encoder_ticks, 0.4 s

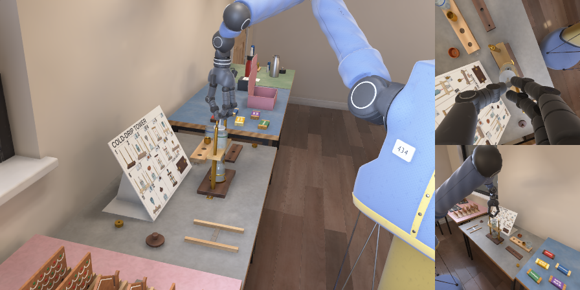R joints 20 128 -22 128 -69 29 11, 404 -632 298, -1 0 -100, -32 95 0, 1, tips 0 -12 177, 15 15 179, -15 7 176. Torso joints 554. Base. Camera 1035 493 744, -45 -80 -40, -88 47 6
2281,3505,1798,3505,1261,2375,2170,1,0,-12,177,15,15,179,-15,7,176,554,0,0,2048

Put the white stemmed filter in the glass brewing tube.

2293,3500,1776,3515,1265,2361,2170,0,0,-8,175,15,7,176,-15,8,177,554,0,0,2048
